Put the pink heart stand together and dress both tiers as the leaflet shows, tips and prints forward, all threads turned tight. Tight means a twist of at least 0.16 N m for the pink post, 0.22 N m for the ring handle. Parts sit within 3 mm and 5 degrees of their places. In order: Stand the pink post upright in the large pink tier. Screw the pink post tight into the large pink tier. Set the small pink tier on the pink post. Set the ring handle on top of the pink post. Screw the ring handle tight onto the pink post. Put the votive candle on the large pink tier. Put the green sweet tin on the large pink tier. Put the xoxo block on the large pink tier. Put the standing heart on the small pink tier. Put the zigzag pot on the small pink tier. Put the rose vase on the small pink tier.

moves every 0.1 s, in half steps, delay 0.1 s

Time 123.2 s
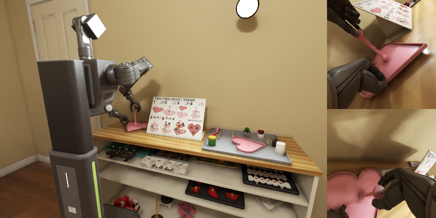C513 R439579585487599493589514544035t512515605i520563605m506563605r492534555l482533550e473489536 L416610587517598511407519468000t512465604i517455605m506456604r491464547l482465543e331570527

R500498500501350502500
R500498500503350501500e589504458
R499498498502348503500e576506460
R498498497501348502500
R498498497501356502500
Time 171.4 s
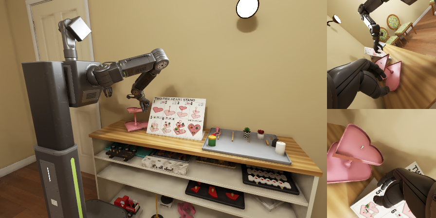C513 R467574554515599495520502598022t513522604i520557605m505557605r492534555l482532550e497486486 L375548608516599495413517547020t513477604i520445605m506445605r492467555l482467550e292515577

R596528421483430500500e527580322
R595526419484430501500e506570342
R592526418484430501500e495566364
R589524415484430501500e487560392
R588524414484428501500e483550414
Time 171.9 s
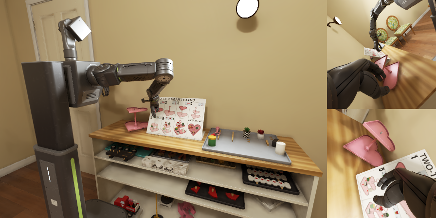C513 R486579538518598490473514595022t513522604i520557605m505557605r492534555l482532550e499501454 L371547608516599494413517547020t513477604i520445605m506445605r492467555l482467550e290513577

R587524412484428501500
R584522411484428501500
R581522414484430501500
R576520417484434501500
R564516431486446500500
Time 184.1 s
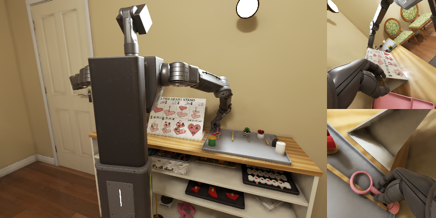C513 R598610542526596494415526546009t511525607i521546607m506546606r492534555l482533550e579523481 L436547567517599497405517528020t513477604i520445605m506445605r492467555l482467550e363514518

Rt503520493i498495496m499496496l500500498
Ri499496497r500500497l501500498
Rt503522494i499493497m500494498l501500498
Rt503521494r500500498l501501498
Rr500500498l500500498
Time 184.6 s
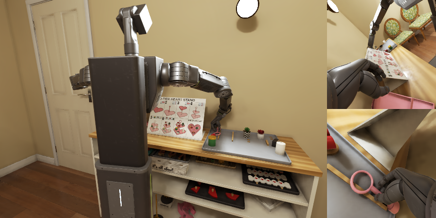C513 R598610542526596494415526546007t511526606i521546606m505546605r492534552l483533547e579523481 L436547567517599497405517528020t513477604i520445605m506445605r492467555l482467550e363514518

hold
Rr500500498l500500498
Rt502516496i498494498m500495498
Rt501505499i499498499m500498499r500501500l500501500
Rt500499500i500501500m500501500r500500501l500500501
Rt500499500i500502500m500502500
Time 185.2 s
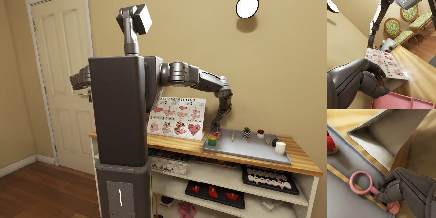C513 R598610543526596494415526546010t511524606i521547606m506547605r492534551l482534546e579523481 L436547567517599497405517528020t513477604i520445605m506445605r492467555l482467550e363514518

Rt500498500i500502500m500502500
Rt500498500i500503500m500503500
Rt500496499i500506500m500505500r500500501l500500501
Rt501495498i500508499m500506500r500500502
Rt502496498i499506499r500499502l500500501
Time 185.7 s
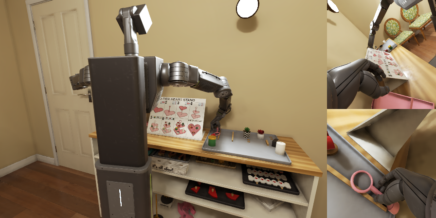C513 R598610543526596494415526546017t511523605i521552606m506552605r492534552l482533547e579523481 L436547567517599497405517528020t513477604i520445605m506445605r492467555l482467550e363514518

Rt502498499i499503500r500500502l500500501
Rt502500499l500500501
Rt501503500r499500503l500499503
Rt500505499i500499499m499498499r499500502
Rt500509499i500497499m499496499r499500500l501500500
Rt501512498i499495499m499495498r500500497l501500498
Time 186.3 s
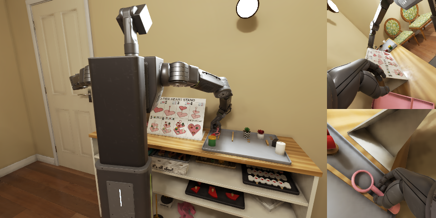C513 R598610542526596494415526546017t513523604i520553605m505553605r491534555l482533550e579523481 L436547567517599497405517528020t513477604i520445605m506445605r492467555l482467550e363514518

Ri499496499
Rt500499501i500503501m500504501r500500501l500500501
R498502496r500500502
R499502494t499496501i501504501l500500502
R501502493500502500500t499503500i501496500m501496500r500500501
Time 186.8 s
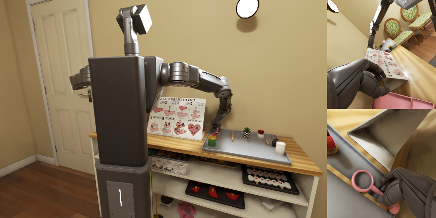C513 R598610542526596494415526546016t513526604i520554605m505555605r492533555l482533549e580523481 L436547567517599497405517528020t513477604i520445605m506445605r492467555l482467550e363514518

Rt500504500
Ri500494500m500495500
Rt500504500i500495500m500495500
Rt501500500i500499500m500499500
Rt501505499i499498499m500498499
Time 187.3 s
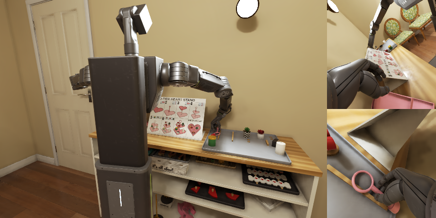C513 R598610542526596493415526546009t512527605i521549606m506549606r492533555l482533550e580523480 L436547567517599497405517528020t513477604i520445605m506445605r492467555l482467550e363514518

R500504496t501510497i499496498m499497498r500500498l500501498
Rt502513496i499495498m499495498l501500498
Rt502512496i499495498r500500497
Rt502512496i499494498m500495498l501500498
Rr500500498
Rr500500498l500500498
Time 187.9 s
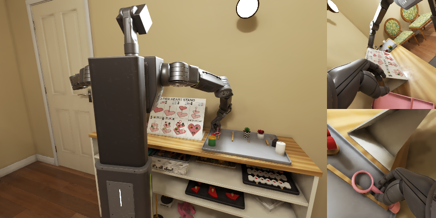C513 R598610542526596493415526546007t512528604i520548605m505549605r492533552l483533546e580523480 L436547567517599497405517528020t513477604i520445605m506445605r492467555l482467550e363514518

Rr500500498l500500498
hold
Rr500500498l500501498
R496500500
R491498504t501509498i499496499m500496499
Rt500503499i500499499m500499499r500500501l500500501
Rt500499500i500501500m500501500
Rt500499500i500502500m500502500
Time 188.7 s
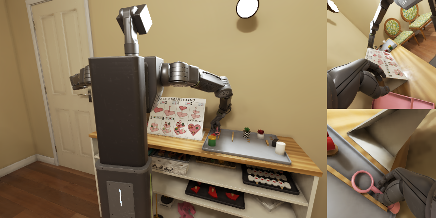C513 R598610542526596493415526546008t512527604i520548605m505549605r492533550l482534544e580522480 L436547567517599497405517528020t513477604i520445605m506445605r492467555l482467550e363514518

Rt500498500i500502500m500502500l500499500
Rt500498500i500503500m500503500
Rt500497500i500503500m500503500
Rt500499500i500504500m500504500r500500502l500500501
Rr500501503l501499502
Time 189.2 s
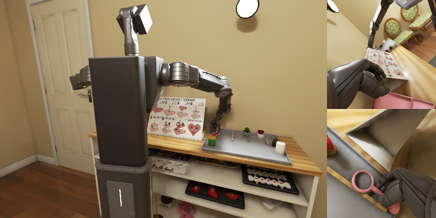C513 R597610543526596493415526546015t512524604i520552605m505552605r492533550l482533545e580522480 L436547567517599497405517528020t513477604i520445605m506445605r492467555l482467550e363514518

Rt501500500l501500504
Rr500501503
Rr500500502
Rr500500502l500500501
Rl500500501
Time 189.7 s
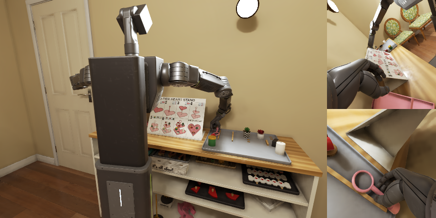C513 R597610543526596493415526546018t513524604i520555605m505555605r492534555l482533549e580522480 L436547567517599497405517528020t513477604i520445605m506445605r492467555l482467550e363514518

Rl500500501
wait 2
R500500496
R500504496502502499500t500503500i500498500m500498500
Rt500505500i500496500m500495500
R500502496i500496500
R501504497500502500500t500505500i500495500m500495500
Rt500506500i500495500m500495500
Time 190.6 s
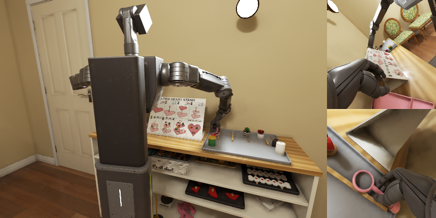C513 R598610542526596494416526547012t512526605i520550605m505550605r492534555l482533550e580522480 L436547566517599497405517528020t513477604i520445605m506445605r492467555l482467550e363514518

R499504498t500507500i499495500m500495500
Rt500503499i499495500m500499500
Rt501507498i499499499m500498499
Rt501512496i499497498m499496498r500500499l500500499
Rt501516495i499496498m499494497r500500497l500500498
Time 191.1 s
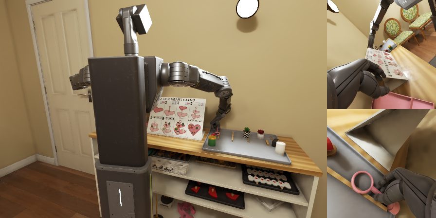C513 R598610542527596493416527548009t512526605i520548605m506548606r492534555l482533550e580522480 L436547567517599497405517528020t513477604i520445605m506445605r492467555l482467550e363514518

Rt501516495i499495498l501500498
Rl501500498
Rr500500498l501501498
Rr500500498l500500498
Rr500500498l500500498
hold
Rt501516495r500500498l500500498
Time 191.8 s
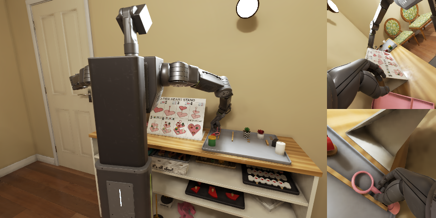C513 R598610542527596493416527548007t512527605i520547605m505547605r492534550l482533545e580522480 L436547567517599497405517528020t513477604i520445605m506445605r492467555l482467550e363514518

Rt501508498i500498499m500497499r500500499l500500499
Rt500499500i500499500m500499500r500500501l500500501
Ri500501500m500501500
Rt500498500i500502500m500502500
Rt500498500i500503500m500503500
Rt500497500i500503500m500503500
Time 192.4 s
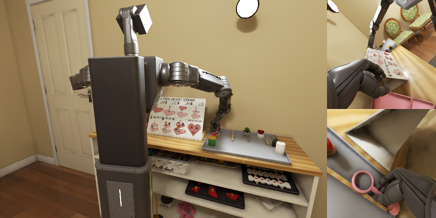C513 R598610542526596493416526548012t513525605i520550605m505550605r492534551l482533546e580522480 L436547567517599497405517528020t513477604i520445605m506445605r492467555l482467550e363514518

Rt500496500i500505500m500505500r500500502l500500501
Rt500497499
Rl500500501
Rr500500502l500500501
Rm500501500l500500501
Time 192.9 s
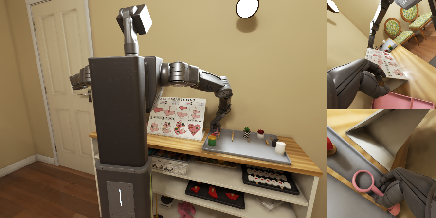C513 R598610542526596493416526548018t512523604i520554605m505554605r492534554l482533548e580523480 L436547567517599497405517528020t513477604i520445605m506445605r492467555l482467550e363514518

Rl500500501
Rt500499501r500500502l500500501
Rl500500502
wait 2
R500502496502504499500t501499501
R502502495502508499500t501502501i500498501m500497500
R502502495503508501500t500505500i500496500m500495500
R502502495503506501500t501506500i500495500m500495500
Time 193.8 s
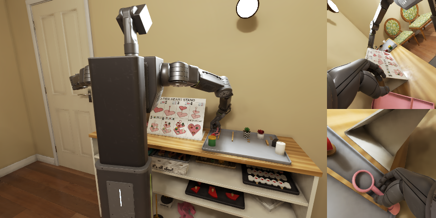C513 R598610542527596493417526550017t512524605i520554606m505554606r492534556l482533550e581522479 L436547567517599497405517528020t513477604i520445605m506445605r492467555l482467550e363514518

Rt501507500i500494500m500494500
Rt501507500i500495500m500494500
Rt501508500i500494500m500494500
R499506498t501505499m500498499
Rt502510497i499497499m500497498r500500499
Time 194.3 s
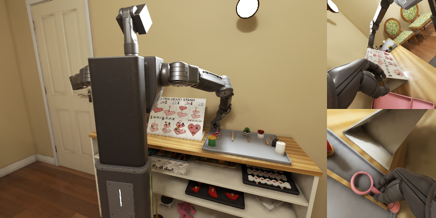C513 R598610542526596494418526552008t512526606i521547606m505548607r492534556l482533550e581522479 L435547567517599497405517528020t513477604i520445605m506445605r492467555l482467550e363514518

Rt502515495i498496498m500495497r500500497l501500498
Rt502518493i498495497m500494496
Rt502518494
Rt502518494i499494498m499493497r500500498l501500498
Rr500500498
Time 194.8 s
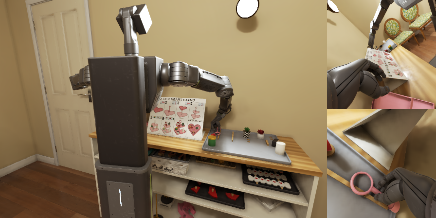C513 R598610542526596494418526552007t512527605i520546605m506547605r492534553l483533548e581522479 L436547566517599497405517528020t513477604i520445605m506445605r492467555l482467550e363514518

Rr500500498l500500498
Rr499500498l500500498
hold
Rr500500498l500500498
R496504500
R490502502
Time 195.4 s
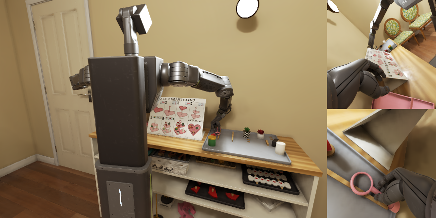C513 R598610542527596494418526552007t512527605i520546606m505547606r492533549l482533544e581522479 L436547566517599497405517528020t513477604i520445605m506445605r492467555l482467550e363514518

R484502504r500501498l500501499
R481502506
R483502505t501509498i500497499m500497499r500500499
Rt500499500i500499500m500501500r500499501l500499501
Rt500499500i500501500
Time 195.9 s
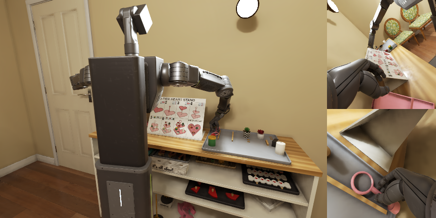C513 R596610543526596494418526552008t511525606i520546606m505547605r492534548l482534543e581522479 L436547567517599497405517528020t513477604i520445605m506445605r492467555l482467550e363514518

Rt500499500i500502500m500502500
Rt500499499i500503500m500503500
Rt500498499i500504500m500504500
Rt501496499i500507500m500507500r500500503l500500501
Rt501498500i500507500m500505500l500500503
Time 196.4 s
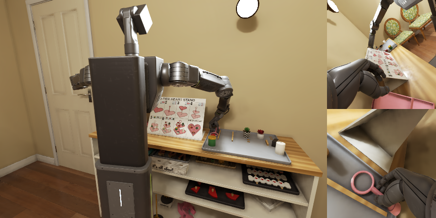C513 R595611544526596494418525552016t511522605i520550605m505551605r492533549l482533544e581522479 L436547567517599497405517528020t513477604i520445605m506445605r492467555l482467550e363514518

Rt501501500i500507500
Rr500500502l501499502
Ri500505500l500500503
Rr500500502
Rt500501500l500501502
hold
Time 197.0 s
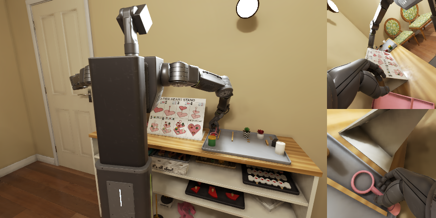C513 R595610543526596494418525552019t512523605i520555605m505555605r492533554l482533549e581522479 L436547567517599497405517528020t513477604i520445605m506445605r492467555l482467550e363514518

Rr499501502
Ri501502501
hold
R500500496504500505500
R502500495508500509500
R506500493515500515500
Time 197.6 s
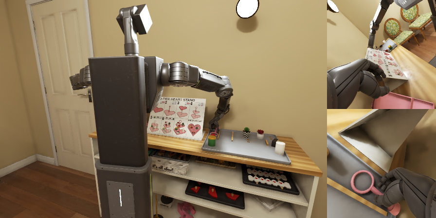C513 R595610543524597495418523552019t513524605i520556605m505555605r491534555l482533550e581522478 L436547567517599497405517528020t513477604i520445605m506445605r492467555l482467550e363514518

R506500493516500517500i500501501
R506500493515500515500
R506500493513500514500i500500501e497528488
hold
Ri500499500
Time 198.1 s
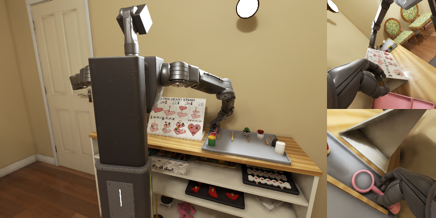C513 R596610543514599504416509553019t512524605i520556606m505555605r491534555l482533550e582526475 L436547567517599497405517528020t513477604i520445605m506445605r492467555l482467550e363514518

hold
Rt500504500i500494500m500497500
R499500498t500506500i500492500m500495500
Rt500506500i500492499m500495500
Rt500506500i500491499m500494500
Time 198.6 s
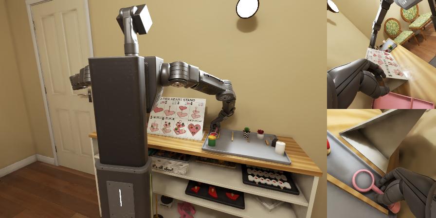C513 R596611543513599505416508554010t513528605i520550606m505551606r491534555l482533550e582527475 L436547567517599497405517528020t513477604i520445605m506445605r492467555l482467550e363514518

Rt500501500i500496499m500494500
Rt501506498i499496499m500498499
Rt501512496i498495498m500498498r500500498l500500499
Rt502517494i498494498m500497497l501500498
Rt502515495i498493497m500495497r500500497
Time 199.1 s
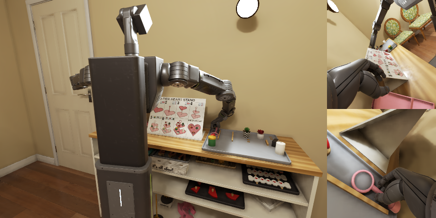C513 R596611543513599505416509554007t512529605i520548606m505550605r491534554l482533549e582527475 L436547567517599497405517528020t513477604i520445605m506445605r492467555l482467550e363514518

Rl501500498
Rt502513495r500500498l500500498
Rt502513496r500500498l500500498
hold
Rr500500498l500501498
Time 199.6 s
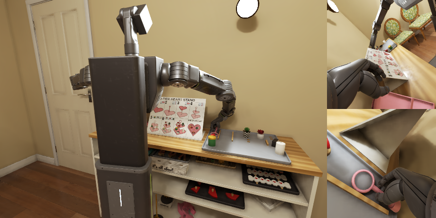C513 R596611543513599505416509554007t512529605i520548606m505549605r491534551l482533546e582527475 L436547567517599497405517528020t513477604i520445605m506445605r492467555l482467550e363514518

hold
R498486494499502503500r500501498l500501498
R494468485496504506500
R486438471493508514500
R475410452489510520500r500501498l500501499
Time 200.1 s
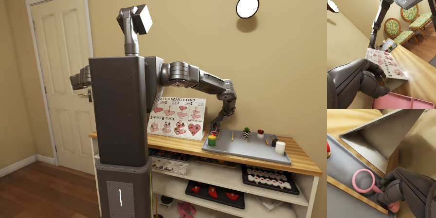C513 R595607541510599503417507555007t512529605i520548606m505549605r492534549l482534544e584524472 L436547567517599497405517528020t513477604i520445605m506445605r492467555l482467550e363514518

R466384436484514529500
R456370423481518536500
R444366419477522542500
R435366419476522545500
R425370425473524548500
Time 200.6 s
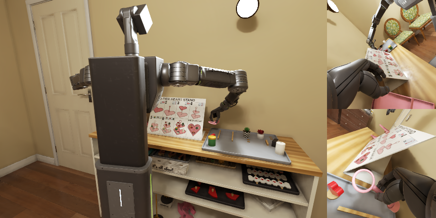C513 R586583527487599491424496565007t512529605i520548606m505549605r492535547l481535543e592512453 L436547567517599497405517528020t513477604i520445605m506445605r492467555l482467550e363514518

R415372434471526554500
R405378449468528557500
R397386468467528560500
R389400490465528561500
R383414511465528561500
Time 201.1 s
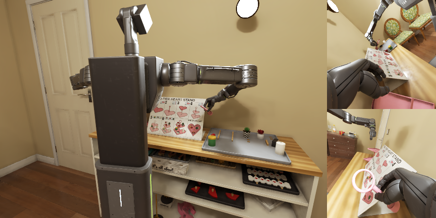C513 R567559518450584477441486580007t512529605i520548606m505549605r492535547l481535543e594507440 L436547567517599497405517528020t513477604i520445605m506445605r492467555l482467550e363514518

R375428529466530562500
R367440545467530562500e501502532
R366452557467530560500i499494498r500501499e497514545
R366460563468530557500e494536548
R368468567469528555500e490566548
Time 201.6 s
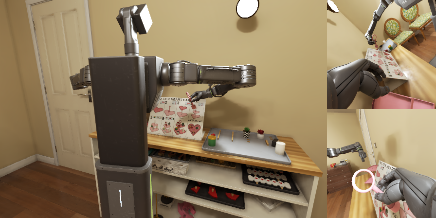C513 R540547526418551475464487592007t512529605i520548606m505549605r492536547l481535543e593509446 L436547567517599497405517528020t513477604i520445605m506445605r492467555l482467550e363514518

R365470570469530555500e483584553
R364472573470530556500e476594556
R368474569471530554500e469594559
R381476563473526548500e464590554
R406480549480522539500e465578545
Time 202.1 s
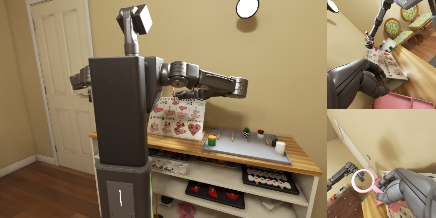C513 R514540541402514485484498599007t512529605i520548606m505549605r492536547l481535543e589525456 L436547567517599497405517528020t513477604i520445605m506445605r492467555l482467550e363514518

R431486536486516528500e469560535
R460490519492510517500
hold
R494498501
hold
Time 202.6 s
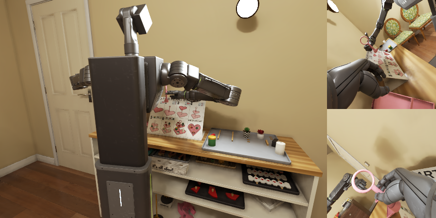C513 R505538546400501491491503600007t512529605i520548606m505549605r492536547l481535543e585532460 L436547567517599497405517528020t513477604i520445605m506445605r492467555l482467550e363514518

hold
B500501500
B501506498
B502515495
B503525492
R492498501500500500500 B504535490
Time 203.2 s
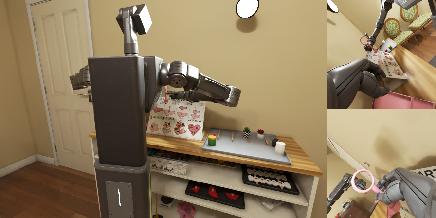C513 R504538546400501492492503600007t512529605i520548606m505549605r492536547l481535543e580533461 L434547568516599497406516529020t513477604i520445605m506445605r492467555l482467550e359514521

B505543487
Rt503514495 B506551485
B507557483
B508562481
B509566479
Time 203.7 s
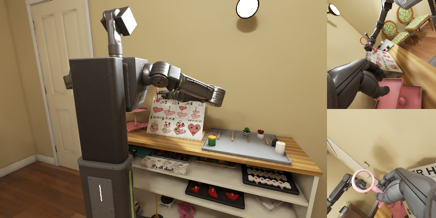C513 R485538552400501497497503600007t513529605i520549606m505549605r492536547l481535543e556533463 L417547577516599496407517533020t513477604i520445605m506445605r492467555l482467550e339514535

B510569479
B510570479
B509570479
B509568479
R500498496 B509565480
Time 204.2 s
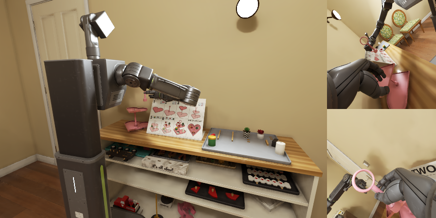C513 R460538562400501505505503600007t513529605i520549606m505549605r492536547l481535543e525533467 L394548592516599495410517540020t513477604i520445605m506445605r492467555l482467550e313514556

B508560482
B507554483
B506547485
B505540488
B503532491
